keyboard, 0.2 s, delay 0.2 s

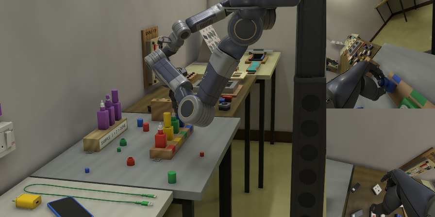R -19 406 2116, -1 100 0, -69 0 72, 47, tips 15 4 124, 15 89 125, 6 43 74, -10 40 66, -22 39 60. L 44 475 1749, -2 100 1, -63 -1 -78, 19, tips 16 -31 124, 24 -64 125, 6 -64 125, -10 -42 56, -22 -41 51. Base. Camera 576, -1 26 97, 100 4 0

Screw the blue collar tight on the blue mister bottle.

R> x1 L> d1 w1 e23 x15
